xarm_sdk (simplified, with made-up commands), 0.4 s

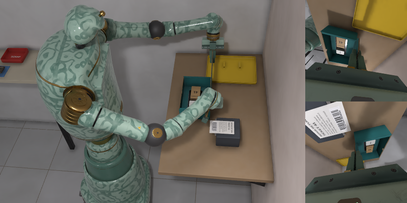R 567 11 163, 5 53 -84, -99 10 0, 2. L 602 314 178, -3 -32 -95, 100 -10 0, 2. Base. Camera 460 -1074 1424, -10 66 -74, 99 3 -10
right.set_servo_cartesian([567.3, 11.1, 163.5, 179.9, 32.4, -95.9])
right.set_gripper_position(17)
left.set_servo_cartesian([601.9, 314.4, 177.5, 179.8, 18.5, 84.4])
left.set_gripper_position(17)
base.move(0.0, 0.0, 0.0)

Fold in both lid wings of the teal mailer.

right.set_servo_cartesian([554.3, 13.8, 163.9, 179.9, 32.4, -107.7])
right.set_gripper_position(0)
left.set_servo_cartesian([595.7, 314.4, 177.9, 180.0, 18.5, 96.4])
left.set_gripper_position(0)
base.move(0.0, -0.2, 0.0)
